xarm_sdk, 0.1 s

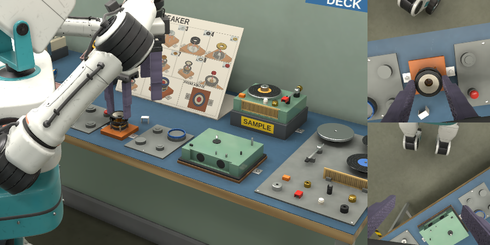R 369 49 1120, 0 0 -100, 0 100 0, 128. L 330 394 889, 0 0 -100, -68 74 0, 52. Camera 135 -1270 1684, 21 87 -45, 97 -23 0
right.set_servo_cartesian([369.1, 49.5, 1119.7, 179.9, 0.0, -180.0])
right.set_gripper_position(850)
left.set_servo_cartesian([330.2, 394.0, 888.8, -179.8, 0.1, -137.4])
left.set_gripper_position(348)

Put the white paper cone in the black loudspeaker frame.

right.set_servo_cartesian([369.0, 49.7, 1119.7, 180.0, 0.0, -180.0])
left.set_servo_cartesian([330.3, 394.1, 889.0, -180.0, 0.1, -137.4])
left.set_gripper_position(336)
